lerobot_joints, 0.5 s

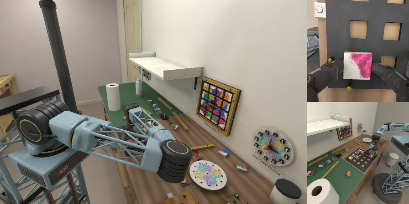R joints -8 101 78 136 -108 81 98, 158 441 1012, -10 11 -99, 68 74 2, 49, tips 0 -38 176, 30 98 175, 0 34 178, -30 107 171. Torso joints 766. Base. Camera 643 -313 1734, -36 83 -42, 91 40 1
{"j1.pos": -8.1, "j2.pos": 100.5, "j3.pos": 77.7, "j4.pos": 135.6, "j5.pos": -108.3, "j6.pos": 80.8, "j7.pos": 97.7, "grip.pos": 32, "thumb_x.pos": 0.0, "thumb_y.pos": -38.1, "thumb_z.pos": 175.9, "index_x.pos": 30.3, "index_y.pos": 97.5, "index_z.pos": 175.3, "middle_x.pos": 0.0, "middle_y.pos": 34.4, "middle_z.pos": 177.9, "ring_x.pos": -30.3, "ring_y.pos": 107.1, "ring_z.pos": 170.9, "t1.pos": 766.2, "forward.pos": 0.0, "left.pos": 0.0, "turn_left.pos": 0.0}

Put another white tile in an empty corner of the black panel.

{"j1.pos": -8.1, "j2.pos": 100.8, "j3.pos": 76.8, "j4.pos": 135.3, "j5.pos": -109.1, "j6.pos": 80.4, "j7.pos": 97.7, "grip.pos": 23, "thumb_x.pos": 0.0, "thumb_y.pos": -34.6, "thumb_z.pos": 175.4, "index_x.pos": 30.3, "index_y.pos": 97.7, "index_z.pos": 174.8, "middle_x.pos": 0.0, "middle_y.pos": 30.4, "middle_z.pos": 177.4, "ring_x.pos": -30.3, "ring_y.pos": 109.3, "ring_z.pos": 169.8, "t1.pos": 766.2, "forward.pos": 0.0, "left.pos": 0.0, "turn_left.pos": 0.0}
